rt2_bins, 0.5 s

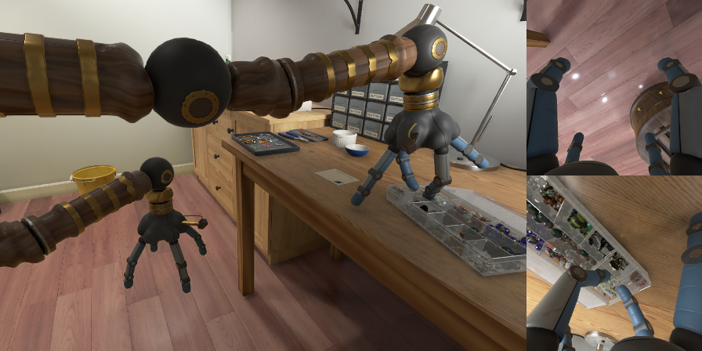R 982 -451 794, 21 -12 -97, 50 86 0, 25, tips 0 -22 179, 146 0 158, 0 22 179, -146 0 158. L 587 22 496, 0 0 -100, 0 -100 0, 195, tips 0 110 179, 110 0 179, 0 -110 179, -110 0 179. Camera 345 -670 1051, 60 70 -37, 76 -65 1

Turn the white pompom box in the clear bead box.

0 121 130 128 128 128 128 221 128 128 128 128 128 128 128 128 128 128 128 128 128 128 128 128 128 128 0 128 128 128 128 128 128 128 128 128 128 128 128
